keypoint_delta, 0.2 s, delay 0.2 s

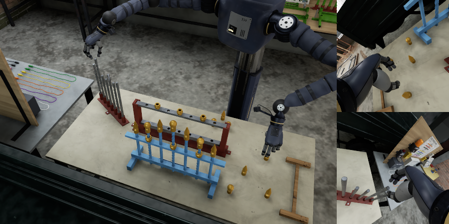R -419 889 1324, -8 100 -4, -90 -9 -43, 26, tips 15 26 125, 24 67 125, 6 68 125, -10 40 66, -22 39 59. L 457 1109 836, 0 100 1, 31 0 95, 40, tips 15 -19 124, 24 -74 125, 6 -74 126, -10 -40 66, -21 -39 59. Base. Camera 1252, -1 71 70, 100 1 0

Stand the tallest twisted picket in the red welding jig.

R500528500495501498503501502t500501500i500500500m500500500r500500500l500500500 L499500500501499500501499500t500500500i500501500m500501500r500500500l500500500 B500500500
